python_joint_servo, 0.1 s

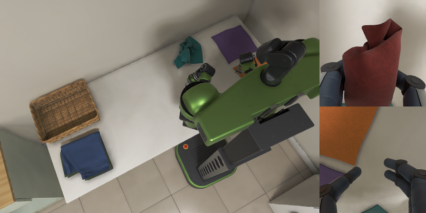R joints 15 -16 117 -26 -71 -138, 388 -351 141, 0 0 -100, -57 82 0, 39, tips 0 -28 145, 12 27 147, -12 27 147. L joints -42 7 85 -38 -104 -74, 422 -2 88, 0 -2 -100, 36 93 -1, 7, tips 0 12 143, 12 -13 144, -12 -13 145. Torso joints 765. Base. Camera -159 455 1560, 34 -12 -93, -40 -92 -3
right.servo_j([0.264, -0.280, 2.046, -0.450, -1.231, -2.412])
right.gripper.move(0.039)
right.move_thumb(0.000, -0.028, 0.145)
right.move_index(0.012, 0.027, 0.147)
right.move_middle(-0.012, 0.027, 0.147)
left.servo_j([-0.736, 0.116, 1.489, -0.658, -1.819, -1.300])
left.gripper.move(0.007)
left.move_thumb(0.000, 0.012, 0.143)
left.move_index(0.012, -0.013, 0.144)
left.move_middle(-0.012, -0.013, 0.145)
torso.move(0.765)
base.move(0.000, 0.000, 0.000)

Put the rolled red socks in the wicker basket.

right.move_thumb(0.000, -0.029, 0.145)
right.move_middle(-0.012, 0.028, 0.147)
left.servo_j([-0.691, 0.093, 1.603, -0.691, -1.743, -1.547])
left.gripper.move(0.000)
left.move_thumb(0.000, -0.013, 0.129)
left.move_index(0.012, 0.007, 0.136)
left.move_middle(-0.012, 0.008, 0.136)
